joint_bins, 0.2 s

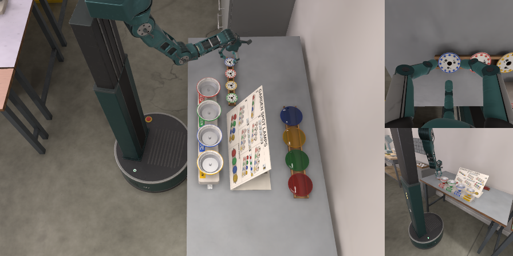R joints -39 22 69 23 -57 142, 436 332 63, 0 0 -100, -34 -94 0, 54, tips 0 -35 152, 31 18 152, -30 18 153. Torso joints 792. Base. Camera 510 -1019 1741, -11 46 -88, 98 18 -3

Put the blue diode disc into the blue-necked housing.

128 128 121 130 135 124 93 128 128 128 128 128 128 128 128 128 128 128 128 128
